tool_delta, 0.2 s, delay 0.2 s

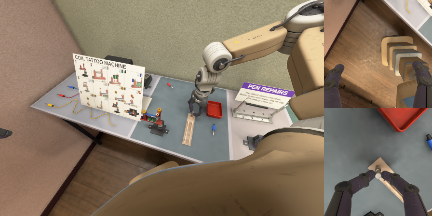R 172 489 333, 0 100 0, 47 0 -88, 9, tips 0 -13 146, 0 13 147. L -376 193 54, 0 100 0, 92 0 38, 126, tips 0 75 146, 0 -74 147. Base. Camera 1359, 0 81 59, 100 0 0

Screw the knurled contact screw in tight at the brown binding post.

R500500500500500500491t500513494i500481491 B500500500
